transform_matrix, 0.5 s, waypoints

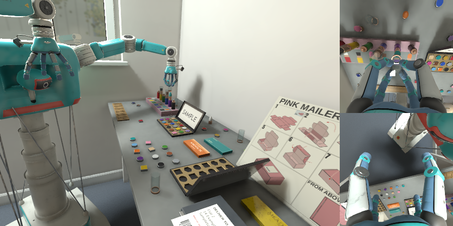R 288 26 307, 0 0 -100, 0 100 0, 126, tips 0 -73 123, 72 0 123, 0 72 123, -72 0 123. L 285 733 189, -1 0 -100, 94 33 -1, 20, tips 0 17 122, 16 0 122, 0 -16 122, -17 0 122. Base. Camera 1032 -212 402, -58 74 -33, 78 63 4
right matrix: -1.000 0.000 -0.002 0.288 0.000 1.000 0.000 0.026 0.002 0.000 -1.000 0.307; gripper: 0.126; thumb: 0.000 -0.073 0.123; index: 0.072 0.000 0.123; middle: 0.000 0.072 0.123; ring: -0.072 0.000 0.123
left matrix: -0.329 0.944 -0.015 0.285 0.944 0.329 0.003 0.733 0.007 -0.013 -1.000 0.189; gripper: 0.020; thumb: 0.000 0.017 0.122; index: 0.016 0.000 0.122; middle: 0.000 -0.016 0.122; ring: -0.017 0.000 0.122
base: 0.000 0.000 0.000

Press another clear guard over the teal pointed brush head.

right matrix: -1.000 0.000 -0.001 0.288 0.000 1.000 0.000 0.026 0.001 0.000 -1.000 0.306
left matrix: -0.337 0.941 0.008 0.288 0.941 0.337 -0.005 0.734 -0.007 0.006 -1.000 0.167; gripper: 0.005; thumb: 0.000 -0.007 0.106; index: -0.019 0.000 0.095; middle: 0.000 0.018 0.096; ring: 0.019 0.000 0.095
